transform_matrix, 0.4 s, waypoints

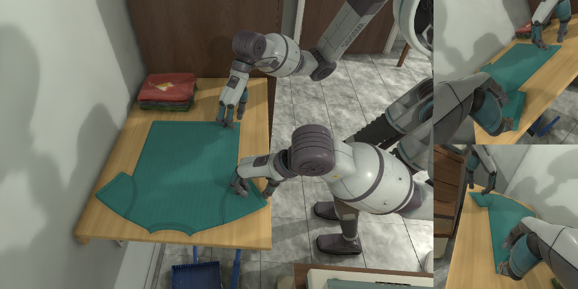R 529 76 823, 0 0 -100, 50 86 0, 34, tips 22 31 153, 30 85 155, 6 85 154. L 438 367 827, 1 1 -100, -98 19 -1, 34, tips 21 -31 153, 30 -85 155, 6 -85 154. Base. Camera 423 820 1491, 16 -67 -72, -98 -16 -7
right matrix: -0.864 0.503 -0.003 0.529 0.503 0.864 -0.002 0.076 0.002 -0.003 -1.000 0.823; gripper: 0.034; thumb: 0.022 0.031 0.153; index: 0.030 0.085 0.155; middle: 0.006 0.085 0.154
left matrix: -0.188 -0.982 0.008 0.438 -0.982 0.189 0.009 0.367 -0.010 -0.006 -1.000 0.827; gripper: 0.034; thumb: 0.021 -0.031 0.153; index: 0.030 -0.085 0.155; middle: 0.006 -0.085 0.154
base: 0.000 0.000 0.000

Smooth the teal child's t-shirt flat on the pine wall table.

right matrix: -0.856 0.517 -0.003 0.533 0.517 0.856 0.001 0.077 0.003 -0.001 -1.000 0.819; thumb: 0.022 0.030 0.153; index: 0.030 0.086 0.155; middle: 0.006 0.085 0.155
left matrix: -0.163 -0.987 0.007 0.438 -0.987 0.163 0.009 0.368 -0.010 -0.006 -1.000 0.823; index: 0.030 -0.086 0.155
